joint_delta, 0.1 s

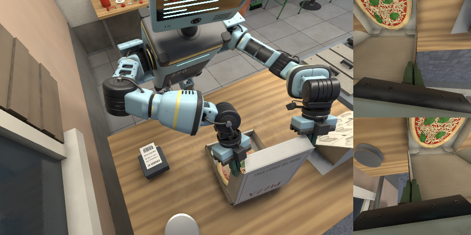R joints 145 22 -110 85 82 -65 61, 672 -107 278, 60 0 -80, -7 100 -5, 2. L joints 109 23 -52 75 54 -87 19, 715 159 281, 57 -16 -80, 35 94 6, 2. Torso joints 385. Base. Camera 707 -316 835, -48 19 -86, 43 90 -4

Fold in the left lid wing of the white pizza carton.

R501454495465499444676498 L500472495507436461688499 B500500500
